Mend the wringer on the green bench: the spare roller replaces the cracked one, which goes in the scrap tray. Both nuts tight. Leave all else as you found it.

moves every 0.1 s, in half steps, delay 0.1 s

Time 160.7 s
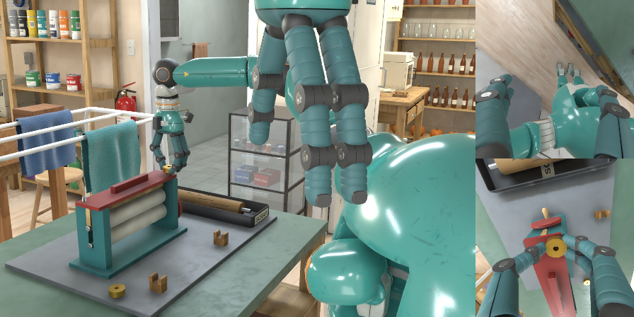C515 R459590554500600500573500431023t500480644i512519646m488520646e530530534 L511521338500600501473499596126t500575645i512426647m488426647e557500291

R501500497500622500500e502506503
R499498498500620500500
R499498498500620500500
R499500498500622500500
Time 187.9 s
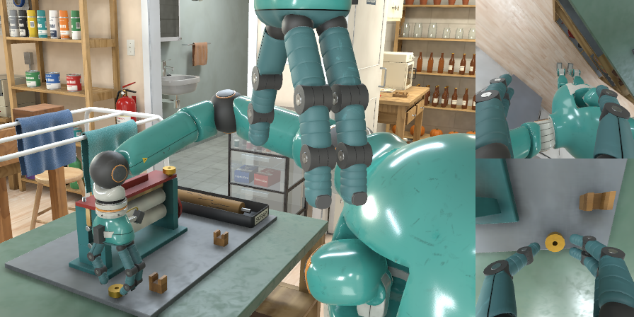C515 R441628474500600500588500452046t500468645i512531647m488531646e496549520 L511522338500600501473499596126t500575645i512426647m488426647e557500291

R500510500
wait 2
R500500500
Rt500503500i500496500m500497500
Rt500504500i500495500m500496500
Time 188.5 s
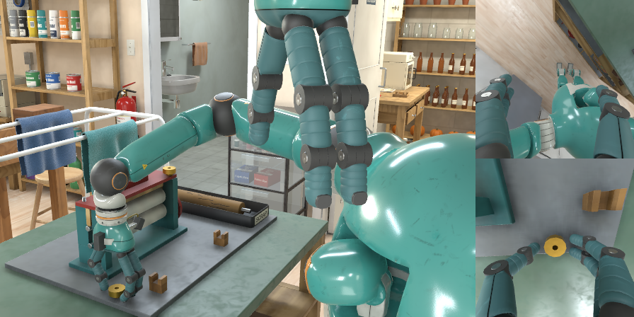C515 R442631474500600500587500452046t500468645i512531647m488531646e496550520 L511522338500600501473499596126t500575645i512426647m488426647e557500291

Ri500495500m500496500
Rt500504500i500495500m500496500
Rt500504500i500495500m500496500
Ri500495500m500496500
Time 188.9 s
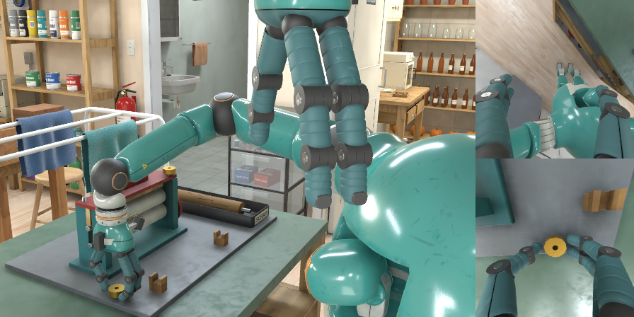C515 R441631474500600500587500452037t500472645i512526646m488527646e496550520 L511522338500600501473499596126t500575645i512426647m488426647e557500291

Rt500504500i500495500m500496500
Ri500495500m500496500
Rt500504501i500501500m500496501
Rt500499501i500501500m500496501
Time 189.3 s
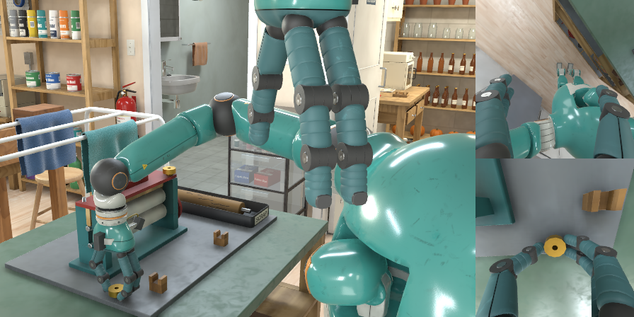C515 R442631474500600500587500452029t500476645i512522647m488522646e496550520 L511522338500600501473499596126t500575645i512426647m488426647e557500291

Rt500498500m500496500
Rt500507498i500493498m500495498
Rt500522492i500483495m500487495
Rt500527489i500479493m500483493
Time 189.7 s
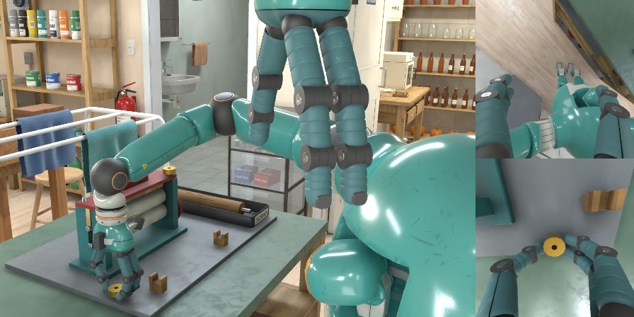C515 R441631474500600500587500452028t500475646i512522647m488519647e496550520 L511522338500600501473499596126t500575645i512426647m488426647e557500291

R500498500t500524489i500481493m500482493
R500488500t500524490i500480493m500481493
R500472500
R500446500500498500500t500523490
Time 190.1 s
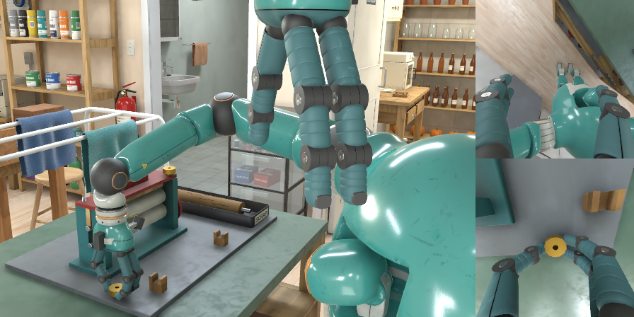C515 R442630474500600500587500452024t500479645i512521646m488519646e496550520 L511522338500600501473499596126t500575645i512426647m488426647e557500291

R501422502500492500500
R499408503500468500500t500526488i500477491m500478491
R497404506500438500500t500529485i500474489m500476489
R493408508500412500500t500532483i500472488m500474488
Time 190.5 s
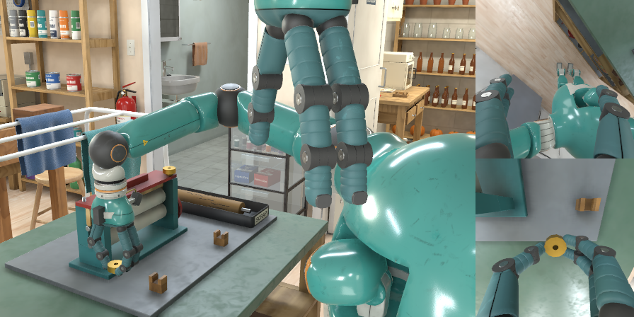C515 R442615474500600500592500461024t500479645i512520646m488519646e498544521 L511521338500600501473499596126t500575645i512426647m488426647e557500291

R493414508500396500500
R494422510500390500500e503478496
R492426514500386500500e503478496
R487434519500386500500
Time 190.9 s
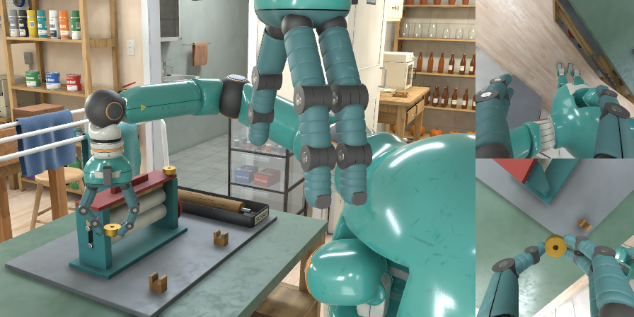C515 R440596476500600500595500531023t500479645i512520646m488518646e500540521 L511522338500600501473499596126t500575645i512426647m488426647e557500291

R484446525501388502500
R478454535501386502500
R472468543502388499500
R467482551502392499500
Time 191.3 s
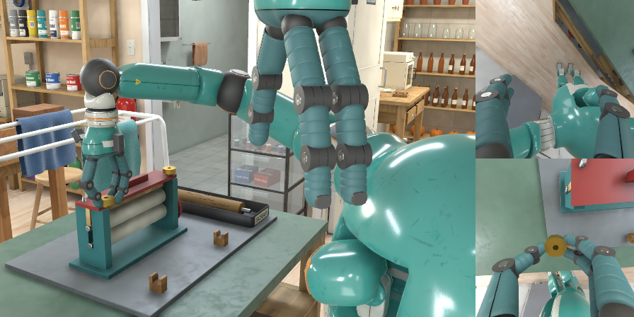C515 R437584482500600500541501591023t500479645i512520646m488518646e500537521 L511522338500600501473499596126t500575645i512426647m488426647e557500291

R464492555500394500500
R463496557500396500500
R463498560501398502500e491502492
R463500560501398502500e486500487
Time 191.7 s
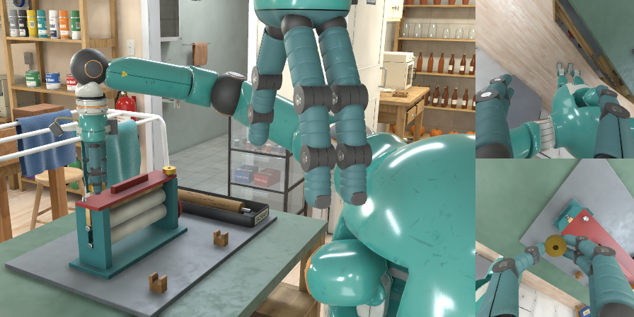C515 R429581493501600500465500594023t500479645i512520646m488518646e497539519 L511522338500600501473499596126t500575645i512426647m488426647e557500291

R462500558501398502500e484500484
R469500547500416500500e481504483
R479502532500444500500
R488500516501470502500
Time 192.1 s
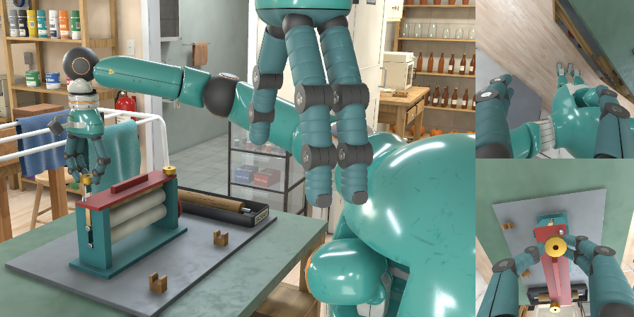C515 R422582505501600500413501550023t500479645i512520646m488518646e494539516 L511522338500600501473499596126t500575645i512426647m488426647e557500291

R495498507501486502500
R499498503501494502500
hold
Rt500531484i500471487
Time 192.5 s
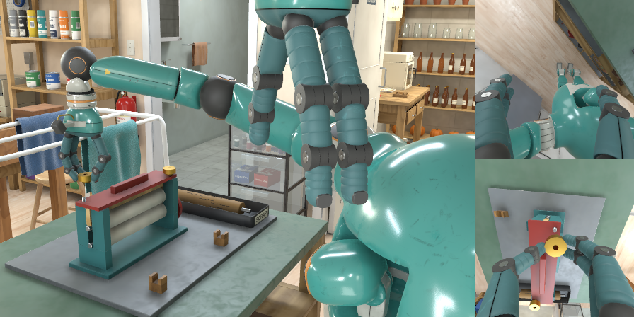C515 R420581508500600500407500536023t500479645i512520646m488518646e493540515 L511521338500600501473499596126t500575645i512426647m488426647e557500291

hold
R501500502
hold
hold
R498504497500498500500
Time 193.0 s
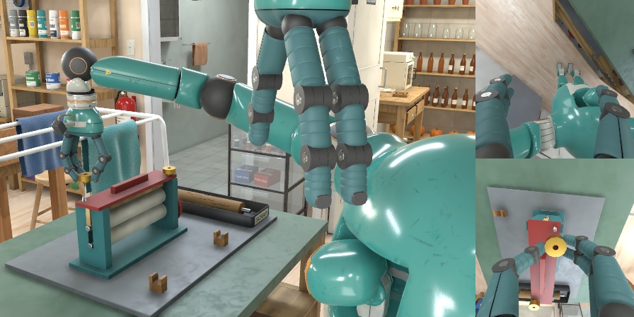C515 R420582508500600500407500536023t500479645i512520646m488518646e493540515 L511522338500600501473499596126t500575645i512426647m488426647e557500291

R496512493499496498500
R496522489499494498500
R496532489500492500500
R497530490
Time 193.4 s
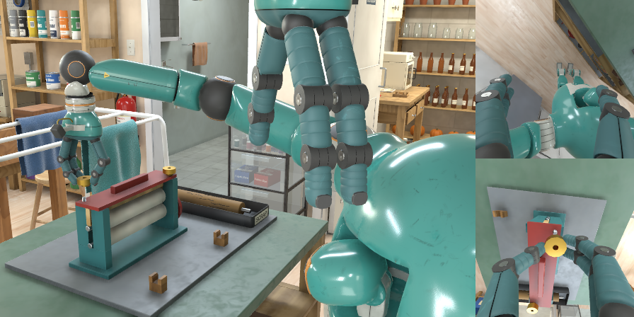C515 R420584506500600500406501534023t500479645i512520646m488518646e492541515 L511522338500600501473499596126t500575645i512426647m488426647e557500291

R499522494
R499516498
R500512500500498500500
R500508500
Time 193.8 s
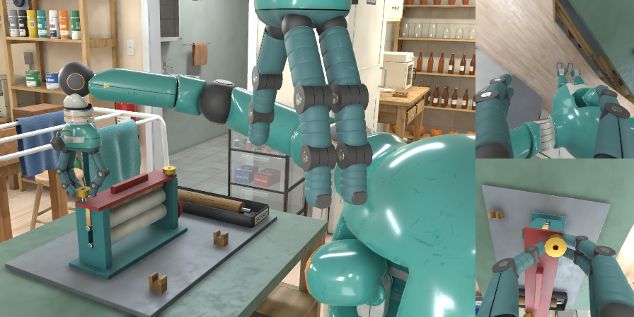C515 R419589505500600500405500531023t500479645i512520646m488518646e492542515 L511522338500600501473499596126t500575645i512426647m488426647e557500291

hold
hold
R501502502500508500500
R502502499500546500500
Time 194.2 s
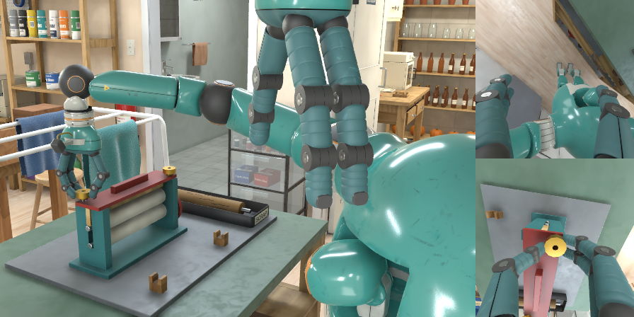C515 R419590505500600500405500530023t500479645i512520646m488518646e492543516 L511522338500600501473499596126t500575645i512426647m488426647e557500291

R502502499499588498500
R502502499499608498500
R501502497499612498500
R501502497499612498500
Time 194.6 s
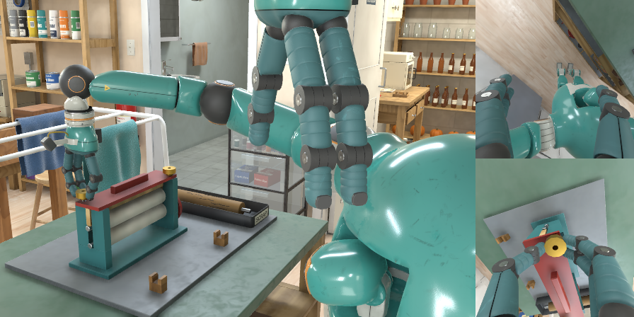C515 R419590505500600500433500575023t500479645i512520646m488518646e493543516 L511522338500600501473499596126t500575645i512426647m488426647e557500291

R501502497499614498500
R499502498499612498500
R499502498499614498500
R499502498500612500500
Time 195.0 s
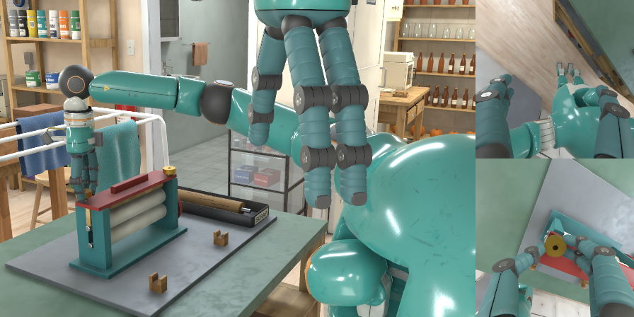C515 R419590504500600500510500600023t500479645i512520646m488518646e492543516 L511522338500600501473499596126t500575645i512426647m488426647e557500291

R499502498500612500500e502494499
R497502499498612501500
R497502499498612501500
R497502499499612498500
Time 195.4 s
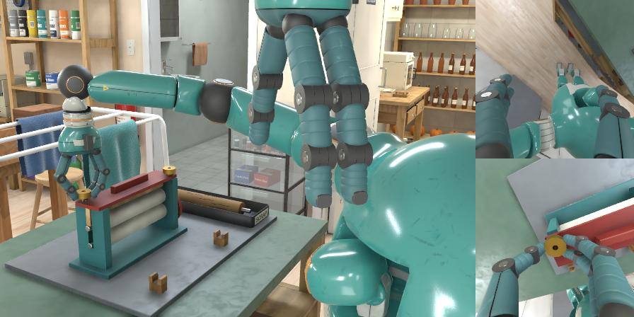C515 R419590504500600500580500560023t500479645i512520646m488518646e492542515 L511521338500600501473499596126t500575645i512426647m488426647e557500291

R497502499499614498500
R497502499500614500500
R497502502499612503500
R497502502498612501500
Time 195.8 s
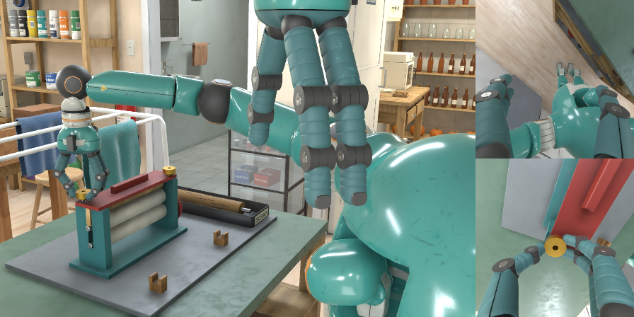C515 R418590504501600500598500481023t500479645i512520646m488518646e491542514 L511522338500600501473499596126t500575645i512426647m488426647e557500291

R497502502500612500500
R498502501500610500500e503494501
R499502503500612500500
R499502503500612500500
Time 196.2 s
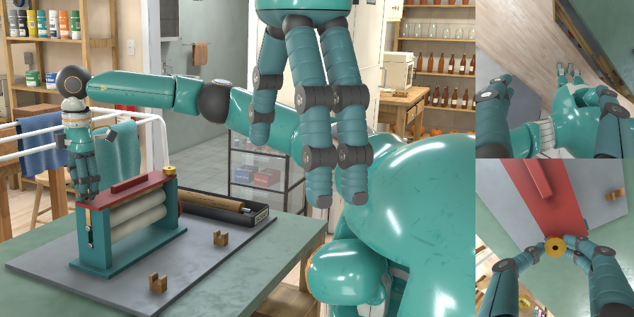C515 R418590505500600500553500415023t500479645i512520646m488518646e491542514 L511522338500600501473499596126t500575645i512426647m488426647e557500291

R499500503500612500500
R499500503500612500500
R501502502500612500500
R501502502502612499500
